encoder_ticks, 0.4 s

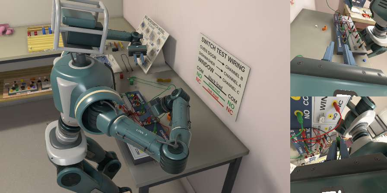R joints 83 61 -81 125 134 -83 -58, 250 -134 986, -56 46 -68, -78 -58 25, 10. L joints 97 76 -109 81 162 -91 77, 401 332 997, -17 -92 -35, -98 18 0, 27. Torso joints 349. Base. Camera -98 -1016 1750, 31 76 -57, 93 -35 3
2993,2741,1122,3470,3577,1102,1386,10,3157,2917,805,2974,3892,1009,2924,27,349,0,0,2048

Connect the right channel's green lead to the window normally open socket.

2891,2674,1087,3481,3447,1116,1104,0,3152,2916,803,2973,3893,1011,2918,27,353,0,0,2048
